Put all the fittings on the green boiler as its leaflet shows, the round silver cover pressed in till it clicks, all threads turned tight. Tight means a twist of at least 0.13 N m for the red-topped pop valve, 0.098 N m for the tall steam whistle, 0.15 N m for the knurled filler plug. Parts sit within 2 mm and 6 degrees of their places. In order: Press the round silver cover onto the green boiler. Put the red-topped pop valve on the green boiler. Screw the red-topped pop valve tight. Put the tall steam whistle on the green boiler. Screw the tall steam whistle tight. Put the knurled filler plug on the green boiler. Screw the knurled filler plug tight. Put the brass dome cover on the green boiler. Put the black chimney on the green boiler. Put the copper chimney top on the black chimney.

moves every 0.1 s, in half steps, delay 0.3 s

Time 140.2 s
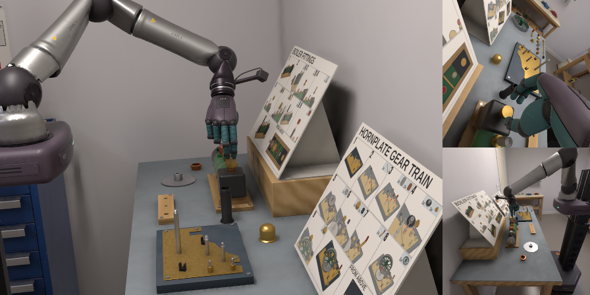C516 R500604626500600501504501400032t515524625i524571625m507571626r490540564l478539558e419509658

R494500497500370498500
R496502498502384498500
R496504498502400498500
R498504498502410498500
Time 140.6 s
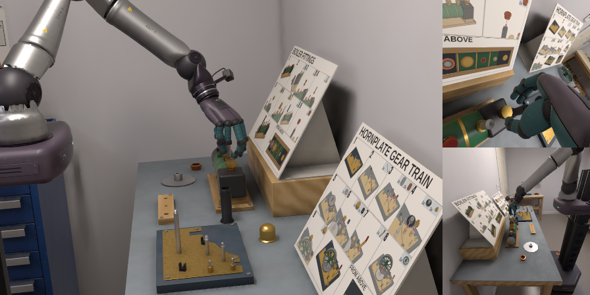C516 R500604626499600500575501434032t515524624i524571625m507571626r490540566l478539559e411495650

R498506500502418498500
R498508500502422498500e566480358
R498512498502424500500e563494365
R498514500504426500500e561506363
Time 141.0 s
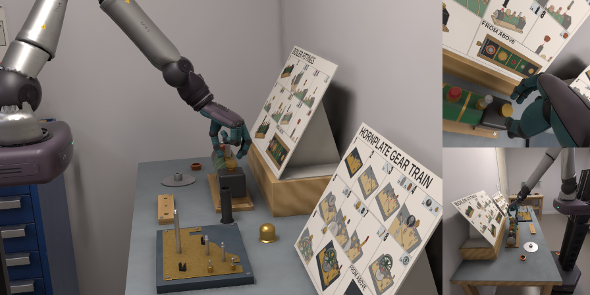C516 R500605626499600499600501492032t515523624i524571625m507571626r490540566l478539559e419483629

R498516498504430500500
R498514498504434498500e548522398
R500512496502434498500e537522453
R496514498502440500500t500504500i500496500m500494499e531522493
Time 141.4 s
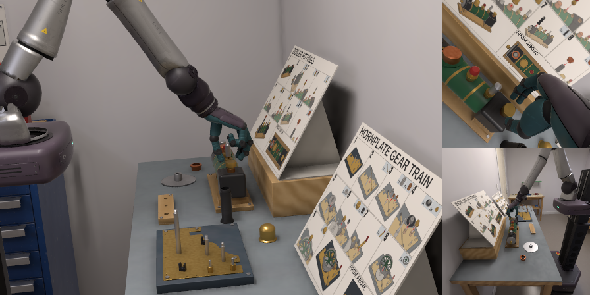C516 R500608626500600498593501537032t515523624i524571625m507571626r490540566l478539559e429481606

R496510498502454502500m500494499e522518506
R494506497502472502500t500504500m500495500e514512503
Rt500504500i500496500m500496500
Rm500501500
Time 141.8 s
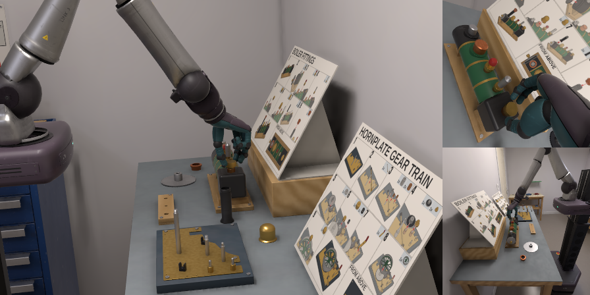C516 R500610626501600500571500570030t515524624i524570625m507569625r490540566l478539559e436484594

R498500498t500504500i500499500
Rt500503499m500497499
Rt501508498i499497499m499493498r500500498l501500498
Ri499495499r500500497
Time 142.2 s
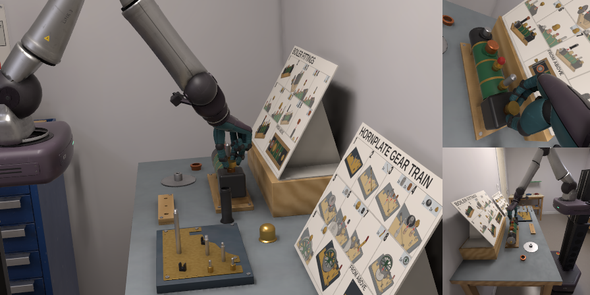C516 R500611626500600500562500579022t515529624i524566625m507566625r490540566l478539559e437486594

Rt500508498l501501497
R498500500t500509498i499495499r500500497
Rr500500497l500500498
R498500502r500500497l500500498
Rt501510497r500500497l500500498
